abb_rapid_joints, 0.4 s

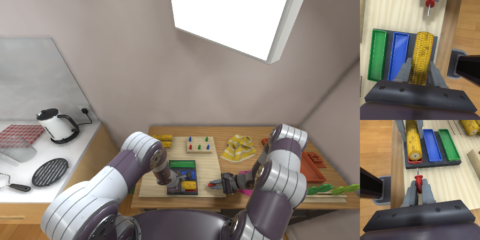R joints 34 56 17 120 -98 -43 144, 314 -179 69, 15 70 -69, 98 0 21, 15. L joints -28 7 74 94 133 20 -17, 312 -8 74, 17 -37 -91, -98 0 -18, 42. Torso joints 832. Base. Camera 24 -1 852, 72 1 -69, 1 -100 0
T_ROB_R: MoveAbsJ [33.7,55.9,17.5,120.2,-97.8,-42.6,143.9], vmax, fine, tool0;
T_ROB_R: g_MoveTo 15.4;
T_ROB_L: MoveAbsJ [-27.9,7.0,73.7,93.9,133.4,20.0,-16.9], vmax, fine, tool0;
T_ROB_L: g_MoveTo 42.4;
Set_torso [832.1];
Set_base [0.0,0.0,0.0];

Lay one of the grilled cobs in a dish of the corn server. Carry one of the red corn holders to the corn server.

T_ROB_R: MoveAbsJ [33.7,56.0,17.5,120.2,-97.8,-42.6,143.8], vmax, fine, tool0;
T_ROB_R: g_MoveTo 0.0;
T_ROB_L: MoveAbsJ [-28.1,7.7,75.1,92.1,134.8,20.1,-17.6], vmax, fine, tool0;
T_ROB_L: g_MoveTo 53.4;
